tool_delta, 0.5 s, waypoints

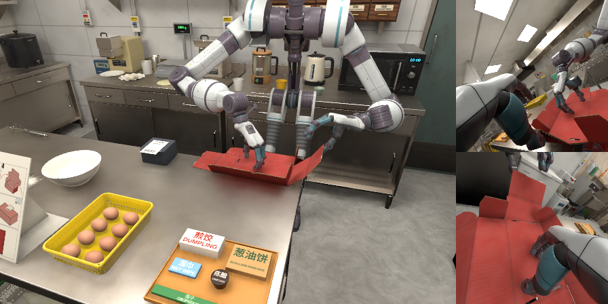R 91 637 1070, -4 100 8, 51 9 -86, 65, tips 21 15 153, 30 100 155, 6 101 154. L 329 511 985, -68 72 -16, 70 70 17, 88, tips 21 -4 153, 30 -112 155, 6 -112 155. Base. Camera 1464, -1 49 87, 100 2 0

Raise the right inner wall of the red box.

R499499511504499500502t500500500i499506500m500499501 L486495468493501503499t500499500i500500500m500500500 B500500500
